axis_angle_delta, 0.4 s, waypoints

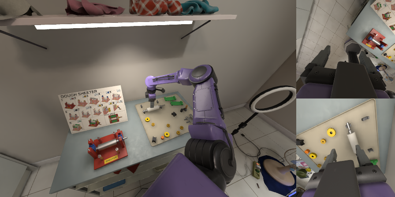R 525 -467 141, 0 0 -100, 85 -53 -1, 62. L 550 300 475, 0 0 -100, 0 -100 0, 94. Base. Head -42 42. Camera 112 -57 718, 55 -50 -67, -67 -74 0

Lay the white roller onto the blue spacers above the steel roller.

right position: 1.0 -5.0 -5.7; rotation: -0.04 -0.02 1.00 11.4
left position: 0.0 0.0 0.0; rotation: 0.53 0.80 -0.29 0.1
base: 0.0 0.0 0.0
head: 0.1 0.0
